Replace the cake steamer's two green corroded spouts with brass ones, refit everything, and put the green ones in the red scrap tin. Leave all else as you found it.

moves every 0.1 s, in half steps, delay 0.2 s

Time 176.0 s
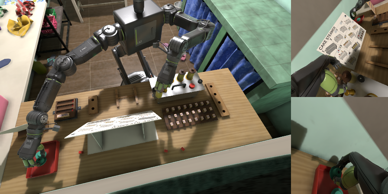C562 R367689259492591458483458411023t516525624i524563625m506563626r490543556l478542551e392645374 L521657350500600501546499589055t515488624i524418625m506418625r490460566l478461559e585627424

hold
hold
hold
hold
L500516504
L500534504
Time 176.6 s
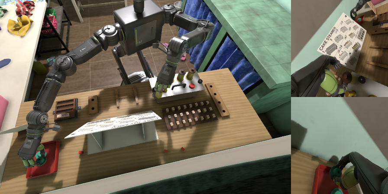C562 R367689259492591458483458411023t516525624i524563625m506563626r490543556l478542551e392645374 L521657350500600500546500589055t515488624i524418625m506418625r490460566l478461559e585627424

L498546502
L498548502
Rt500522494i498489497 L498548504
L498540504
L500522504
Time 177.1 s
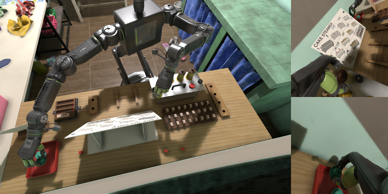C562 R367689259492591458483458411023t515525624i524563626m506563626r490543556l478542551e392645374 L520669350500600500546500589055t515488624i524418625m506418625r490460566l478461559e586634424

hold
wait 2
L500498502t500494500i500505500m500505500
L500500502
Li500505500m500505500
Lt500496500i500505500m500504500
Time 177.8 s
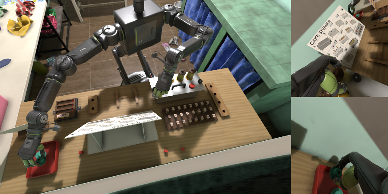C562 R367689259492591458483458411023t514524624i524562626m506563626r490543556l478542551e392645374 L520672350500600500546500589050t515485624i524421625m506421625r490460566l478461559e587635424

Lm500504500
Lt500497500i500504500m500504500
Lt500497500i500504500m500504500
Lt500496500i500504500m500504500
Lt500501500i500499500m500504500
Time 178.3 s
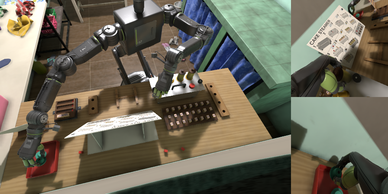C562 R367689259492591458483458411023t514524624i524562626m506563626r490543556l478542551e392645374 L520672350500600500546500589037t515480624i524429625m506428625r490460566l478461559e587635424

Rt503522493 Lt501493499i500502499m500502499
Lt501485497i499506499m500505498r500500497l501499498
Lt501484497
Lt501486497i499507499m500506498r500500497l501500497
Lt501486497i499508498m500508498r500500497l500500498
Lt500485497i499509498l500500498
